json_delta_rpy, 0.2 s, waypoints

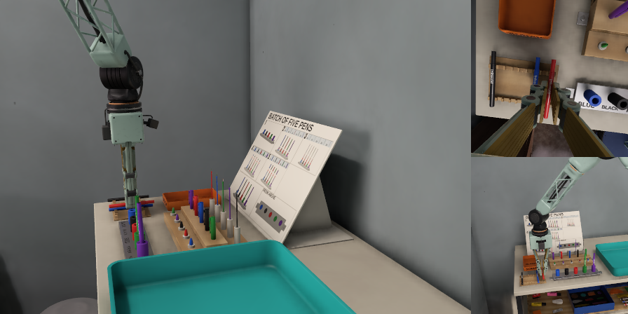R 774 -502 853, 0 -1 -100, -100 -1 0, 8. Camera -449 -431 1223, 94 -28 -21, -29 -96 -1

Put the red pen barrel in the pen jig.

{"arm": {"position": {"x": -15.4, "y": 1.9, "z": 26.0}, "rotation": {"roll": -7.1, "pitch": 0.1, "yaw": 0.0}, "grip": 0.00}}
